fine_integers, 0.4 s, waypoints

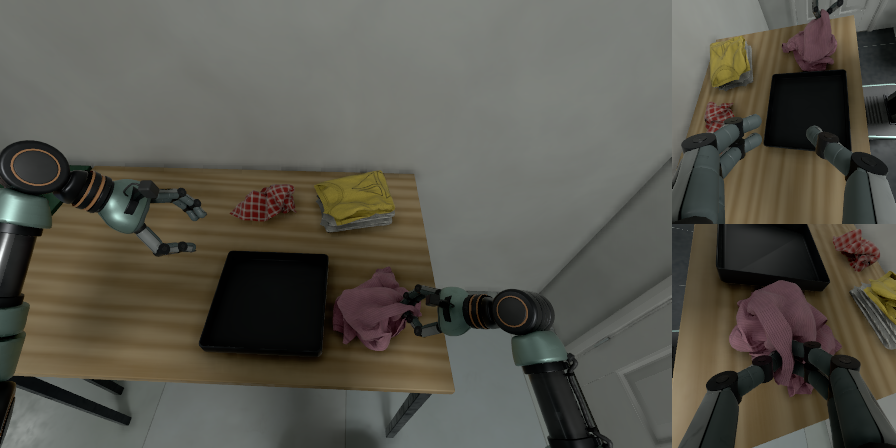R 443 -156 890, 36 60 -71, 93 -17 33, 0, tips 0 -7 143, 12 10 145, -12 10 145. L 517 271 1072, 21 -57 -79, -96 0 -26, 49, tips 0 34 146, 12 -33 147, -12 -33 147. Base. Head 0 49. Camera 131 0 1529, 66 0 -75, 0 -100 0
44260,-15557,88973,-19924,-18740,-10750,9,0,-742,14264,1152,953,14498,-1151,1000,14521,51663,27109,107206,18679,-20355,8751,4916,0,3373,14576,1152,-3253,14668,-1151,-3252,14683,0,0,0,-14,8513

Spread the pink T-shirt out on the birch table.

44236,-15251,93627,-19313,-18008,-11066,0,0,1199,13140,1151,-694,13745,-1151,-750,13701,51653,27117,107201,18682,-20360,8747,4932,0,3333,14581,1151,-3259,14671,-1151,-3219,14686,2,-4,3,-14,8519
